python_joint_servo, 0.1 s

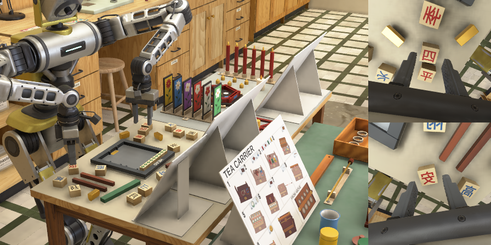R joints 107 61 -126 136 -98 70 24, 299 -220 57, -1 0 -100, 76 -65 -1, 43. L joints 111 37 -128 133 -94 60 17, 299 137 57, 0 0 -100, -96 -28 1, 43. Torso joints 378. Base. Camera 1509 -1317 879, -53 75 -40, 82 58 0
right.servo_j([1.875, 1.059, -2.195, 2.365, -1.716, 1.214, 0.417])
right.gripper.move(0.043)
left.servo_j([1.939, 0.642, -2.237, 2.317, -1.640, 1.048, 0.303])
left.gripper.move(0.043)
torso.move(0.378)
base.move(0.000, 0.000, 0.000)

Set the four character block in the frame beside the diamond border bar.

right.servo_j([1.874, 1.057, -2.195, 2.364, -1.717, 1.214, 0.417])
left.servo_j([1.897, 0.650, -2.228, 2.307, -1.676, 1.059, 0.307])
